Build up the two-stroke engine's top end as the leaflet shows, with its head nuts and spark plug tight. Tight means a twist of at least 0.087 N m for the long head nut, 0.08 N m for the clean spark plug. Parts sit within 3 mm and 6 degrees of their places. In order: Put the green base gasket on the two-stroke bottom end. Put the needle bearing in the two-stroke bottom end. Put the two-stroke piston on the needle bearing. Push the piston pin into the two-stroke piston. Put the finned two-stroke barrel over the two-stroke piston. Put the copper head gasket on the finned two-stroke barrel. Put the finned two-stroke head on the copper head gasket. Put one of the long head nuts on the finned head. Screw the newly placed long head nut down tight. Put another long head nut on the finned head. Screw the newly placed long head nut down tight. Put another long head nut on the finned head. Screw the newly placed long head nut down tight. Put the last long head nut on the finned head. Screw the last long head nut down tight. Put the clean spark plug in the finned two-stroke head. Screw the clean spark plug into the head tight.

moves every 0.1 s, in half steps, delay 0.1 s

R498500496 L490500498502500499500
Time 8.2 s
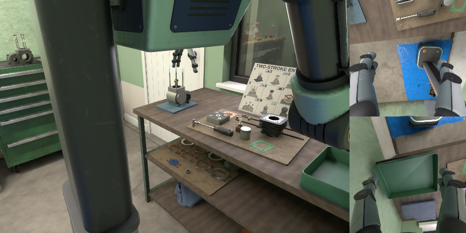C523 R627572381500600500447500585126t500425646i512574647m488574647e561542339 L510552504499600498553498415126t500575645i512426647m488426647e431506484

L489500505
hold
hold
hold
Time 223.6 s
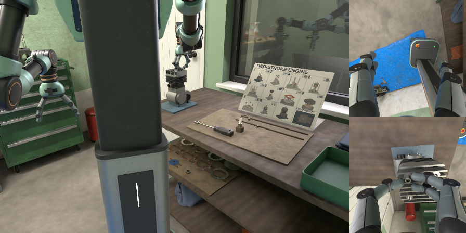C523 R509577607500600500434500425013t500484630i512515631m488514630e514525522 L376595477501600499597500526126t500575645i512426647m488426647e379546393

R492474501510398498500t500506500i500495500m500496501
R493476503508444499500
Ri500495500m500495500
Rt500499500i500499500m500495500
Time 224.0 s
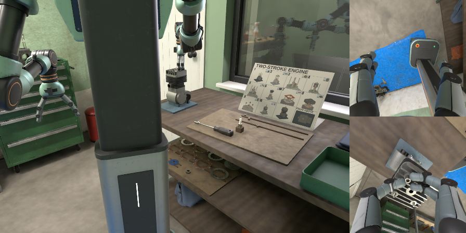C523 R509576606500600500485500401005t500489630i512511631m488510631e514526522 L376595477501600499597500526126t500575645i512426647m488426647e379546393

Rm500495499
Rt500500499i500498499m500500499
Rt500507495i500493496m500496497
Rt500514491i500488493m500492494
Rt500518488i500484490m500487492
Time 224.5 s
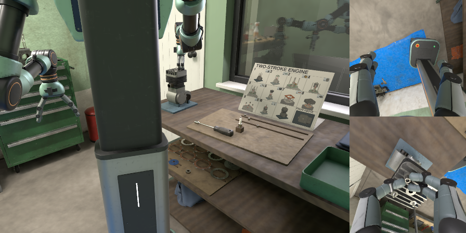C523 R509577606500600500485500401002t500489629i512510631m488506629e514526522 L376595477501600499597500526126t500575645i512426647m488426647e379546393

R493474505t500516489m500491494
Rt500513492i500485492m500496499
Rt500509495i500487494m500500501
Rt500507495i500489494m500501501
Rt500509494i500487493m500499500
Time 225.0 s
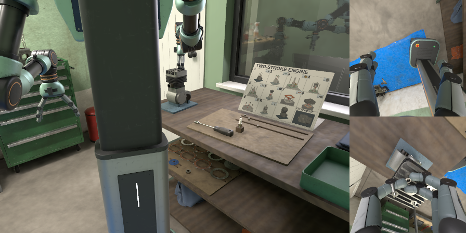C523 R509576606500600500485500401000t500490629i512511632m488500627e514526522 L376595477501600499597500526126t500575645i512426647m488426647e379546393

Rt500511492i500486492m500498498
R493476505509520501500t500512492i500485491m500497498
R495474508509566501500t500508495i500488494m500499500
R495474510509600501500t500510493i500487492m500499499
R495474510510616503500t500508495i500488493m500500499
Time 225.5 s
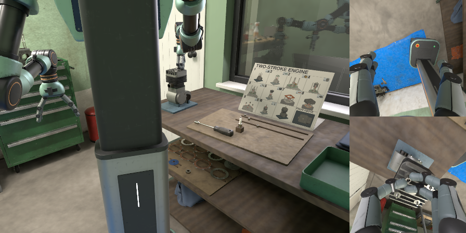C523 R509576607500600500455500411000t500490629i512511632m488500627e514525522 L376595477501600499597500526126t500575645i512426647m488426647e379546393

R495472510510618503500t500510493i500487492m500498499
R497472510510616503500t500512492i500485491m500497498
R497472510510618503500t500514490i500484490m500495497
R497472510510616503500t500515489i500482489m500494497
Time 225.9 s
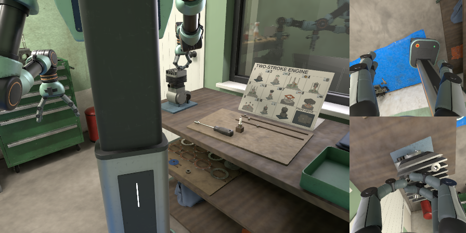C523 R510576607500600500403500476000t500490629i512511632m488500627e514525523 L376595477501600499597500526126t500575645i512426647m488426647e379546393

R497472508510616503500t500517487i500481487m500493495
R497472508511618502500
R497472508511618502500t500518487i500479487m500493495
R496472506510618503500
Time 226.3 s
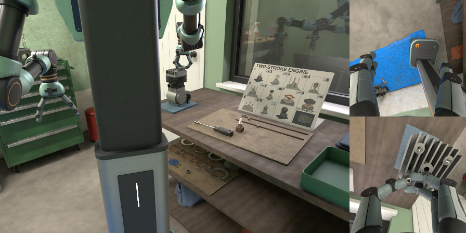C523 R511576607500600500419500559000t500491629i512511632m488499626e515525522 L376595477501600500597500526126t500575645i512426647m488426647e379546393

R496474506510616503500
R495474504510616503500
R495476504510616503500
R494478502507620502500
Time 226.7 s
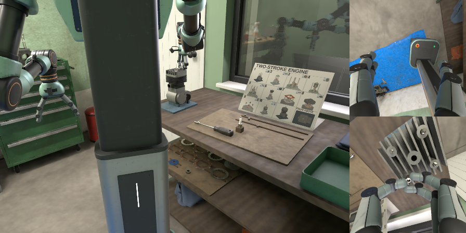C523 R512576606499600500492500600000t500491629i512511632m488499627e516527521 L376595477501600500597500526126t500575645i512426647m488426647e379546393

R494478502507618502500
R493478503507618502500
R493480503507606502500
R495480504507582502500
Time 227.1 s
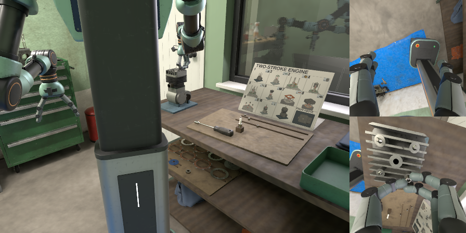C523 R511576605499600500570500571000t500491630i512511632m488498627e516527521 L376595477501600499597499526126t500575645i512426647m488426647e379546393

R495480504507564502500
R495480504506556500500
R495480504506556500500
R495480504506556500500
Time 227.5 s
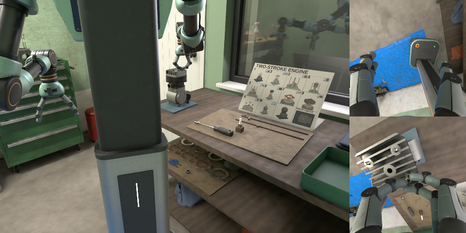C523 R510576604500600500595500530000t500491630i512511632m488498627e515528521 L376595477501600499597499526126t500575645i512426647m488426647e379546393

R495482504509556501500
R495482504509556501500
R495480504507556502500
R495480504504556500500
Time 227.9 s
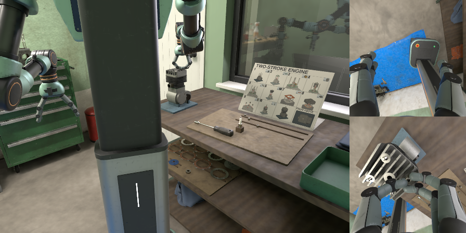C523 R510576605500600501599501488000t500491630i512511632m488498627e515528520 L376595477501600499597499526126t500575645i512426647m488426647e379546393

R495480504506548500500t500518487i500478486m500493495
R497480503506534500500
R497482503507522502500
R497482503507520502500
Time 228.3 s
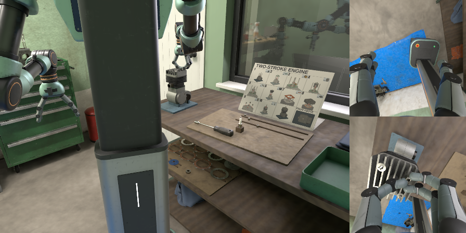C523 R509576605500600500591500459000t500491630i512511632m488498627e515527521 L376595477501600499597499526126t500575645i512426647m488426647e379546393

R497482503508518499500
R496480501506492500500
hold
hold
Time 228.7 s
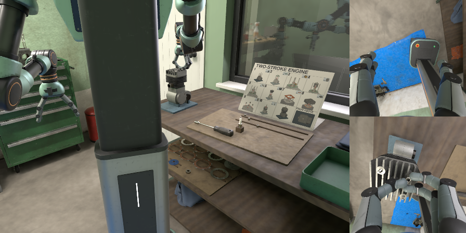C523 R509576605499600500590501456000t500491630i512512632m488498627e515528521 L376595477501600499597500526126t500575645i512426647m488426647e379546393

Ri500477484m500492494
hold
R497482503508504499500
R499482503508520499500
R501482502508528499500
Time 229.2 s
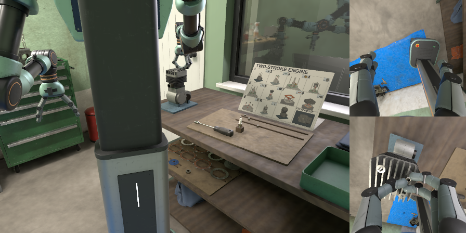C523 R509576605499600500589501455000t500491630i512512632m488498627e515528521 L376595477501600499597499526126t500575645i512426647m488426647e379546393

R501482502506520500500
hold
hold
R501482502506516500500
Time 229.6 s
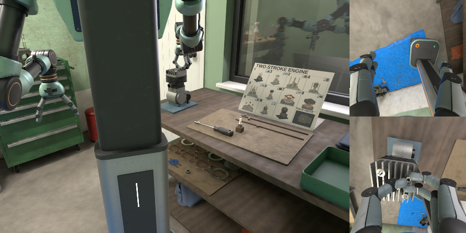C523 R509576605500600500582500443000t500491630i512511632m488498627e515528521 L376595477501600499597499526126t500575645i512426647m488426647e379546393

R501482502506530500500
R501482502508524499500
R501482502508510499500
hold
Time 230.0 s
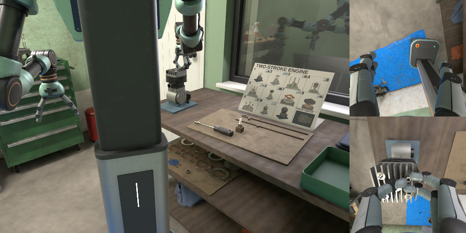C523 R509576605500600501572501431000t500491630i512511632m488498627e515528520 L376595477501600499597499526126t500575645i512426647m488426647e379546393

hold
R501480502506518500500
R501480502506532500500
R501480502506524500500
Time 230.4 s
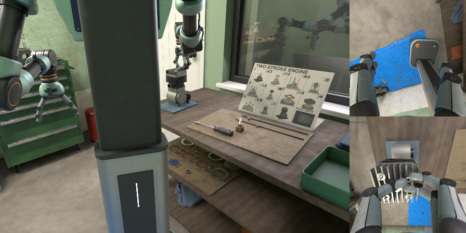C523 R509576605500600501566501425000t500491630i512511632m488498627e515528521 L376595477501600499597499526126t500575645i512426647m488426647e379546393

R501480502506510500500
hold
hold
R496480501
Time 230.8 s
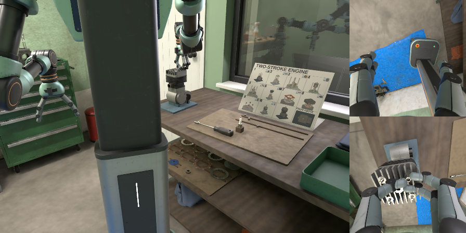C523 R509576605500600500560500420000t500491630i512511632m488498627e514527521 L376595477501600499597499526126t500575645i512426647m488426647e379546393

hold
R496480501507498502500
hold
Rt500512493i500485491m500496497
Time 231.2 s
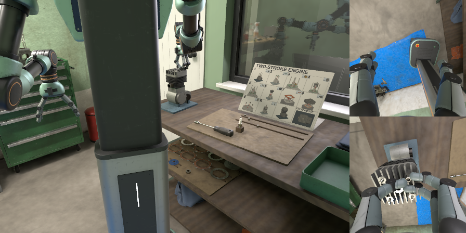C523 R509576605499600500561501420000t500491630i512511632m488498627e514527521 L376595477501600499597500526126t500575645i512426647m488426647e379546393

Rt500502499i500497499m500499500
Rt500499500i500501500m500501500
Rt500497500i500503500m500503500
Rt500496500i500505500m500504500
R495478504508498499500t500494500i500506500m500509501
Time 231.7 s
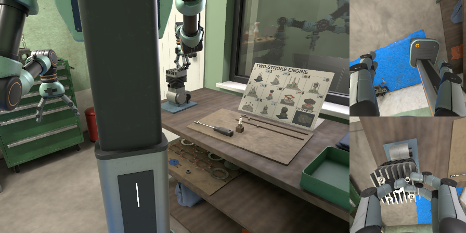C523 R509577605500600500560500420003t500488630i512514632m488500628e515528521 L376595477501600499597500526126t500575645i512426647m488426647e379546393

R495478504t500493500i500504499m500513502
Rt500496499i500501499m500512502
Rt500499499i500499499
Rt500501499i500499499m500505501
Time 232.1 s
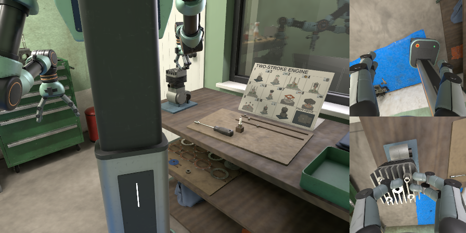C523 R509576605500600501561500421016t500482630i512517632m488513630e515528521 L376595477501600499597500526126t500575645i512426647m488426647e379546393

Ri500499499
Rt500501500
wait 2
R506460500506486500500
R524442495506468498500
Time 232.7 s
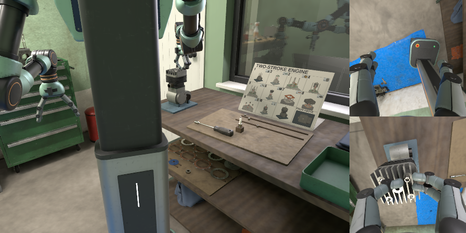C523 R509576605500600500561500421016t500483629i512516631m488515630e515528521 L376595477501600499597500526126t500575645i512426647m488426647e379546393

R545446489506438498500
R560466483504412500500
R567480480504398500500
R567488480506396498500
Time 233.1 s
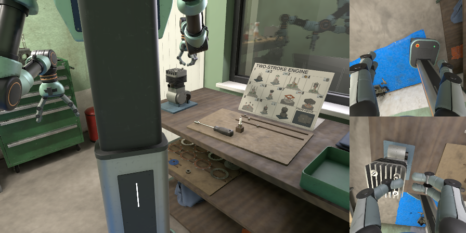C523 R521570602500600500592500460016t500483629i512516631m488515630e525528518 L376595477501600499597499526126t500575645i512426647m488426647e379546393

R562500478506398498500
R563510474506396498500
R562516472504396499500
R561518470504398499500
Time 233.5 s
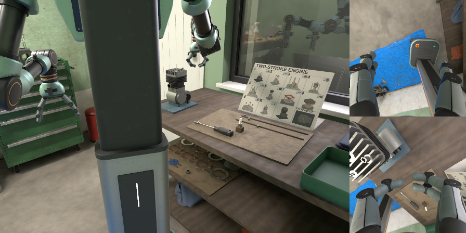C523 R535573597500600500594499533016t500483629i512516631m488515630e537529512 L376595477501600499597499526126t500575645i512426647m488426647e379546393

R561520468504398499500
R561520468504398499500
R559520464504396499500
R558520463504398499500
